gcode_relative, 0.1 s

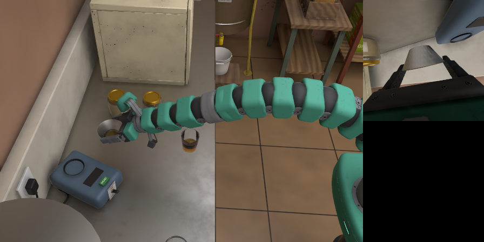R 901 -207 142, 86 -17 -49, 19 98 -1, 95. Camera 622 628 1075, 3 -69 -72, -100 -6 2

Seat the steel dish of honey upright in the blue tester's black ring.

G91 G1 X16.5 Y16.2 Z-0.9 A0.1 B-0.1 C1.1 S85.0
